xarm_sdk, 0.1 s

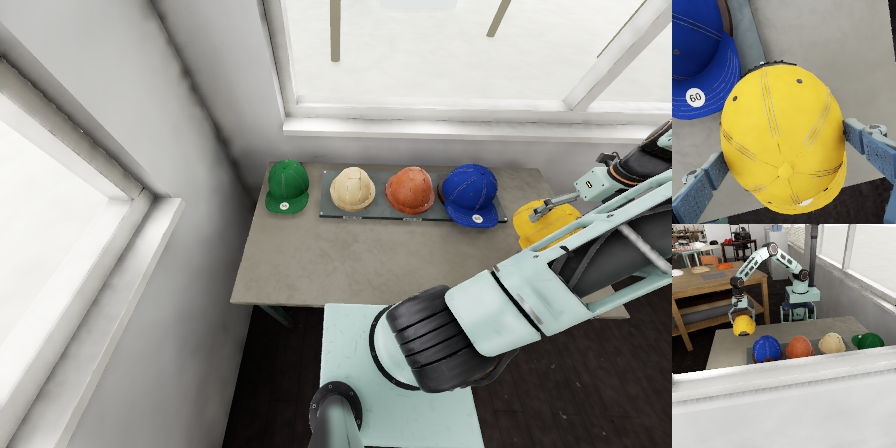R 374 -502 176, 0 -1 -100, -2 -100 1, 133. Base. Camera -11 137 730, 53 2 -85, 4 -100 0
arm.set_servo_cartesian([374.1, -501.8, 176.4, 179.3, -0.2, -0.9])
arm.set_gripper_position(821)
base.move(0.0, 0.0, 0.0)

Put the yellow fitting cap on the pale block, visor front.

arm.set_servo_cartesian([392.2, -450.2, 204.4, 179.9, 0.0, -0.9])
arm.set_gripper_position(677)
base.move(-0.1, 0.1, 0.0)
